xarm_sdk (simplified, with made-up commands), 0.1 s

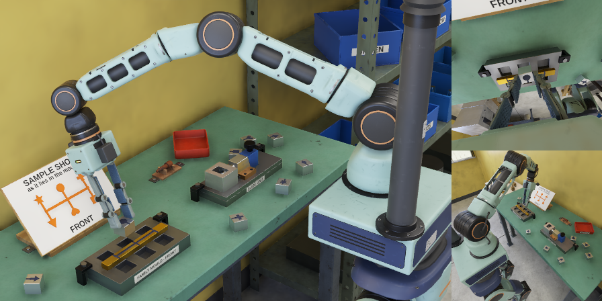R 504 290 103, -37 -3 -93, 7 -100 0, 33. Base. Camera -508 1223 987, 53 -70 -47, -80 -60 -3
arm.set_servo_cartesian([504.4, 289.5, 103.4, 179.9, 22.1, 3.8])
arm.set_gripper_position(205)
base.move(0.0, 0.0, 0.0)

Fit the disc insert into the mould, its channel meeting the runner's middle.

arm.set_servo_cartesian([504.1, 293.3, 91.5, 179.9, 22.0, -1.4])
arm.set_gripper_position(136)
